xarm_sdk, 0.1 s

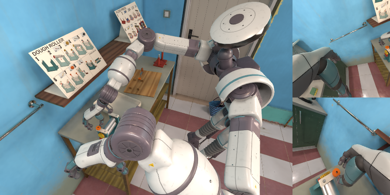R 839 152 987, 0 0 -100, 97 24 0, 39, tips 20 27 154, 34 86 155, 9 86 155. L 656 564 1295, 0 0 -100, -100 0 0, 119, tips 21 14 152, 30 -130 154, 6 -130 154. Base. Camera 516 785 1796, 1 -75 -67, -100 -1 0
right.set_servo_cartesian([839.0, 151.7, 986.7, -179.9, -0.2, 103.6])
right.set_gripper_position(276)
right.move_thumb(20.2, 27.0, 153.6)
right.move_index(33.9, 86.0, 154.8)
right.move_middle(8.8, 85.9, 154.9)
left.set_servo_cartesian([656.2, 564.1, 1295.2, 180.0, 0.0, -89.9])
left.set_gripper_position(850)
left.move_thumb(21.4, 13.5, 151.9)
left.move_index(29.9, -129.6, 153.6)
left.move_middle(5.8, -130.1, 154.5)
base.move(0.0, 0.0, 0.0)

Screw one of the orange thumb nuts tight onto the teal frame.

right.set_servo_cartesian([832.7, 169.7, 986.7, -179.9, -0.2, 103.5])
right.set_gripper_position(181)
right.move_thumb(24.2, 33.0, 152.6)
right.move_index(34.1, 86.4, 154.8)
left.set_servo_cartesian([656.4, 564.9, 1295.0, 180.0, -0.1, -90.0])
base.move(0.2, 0.0, 0.0)
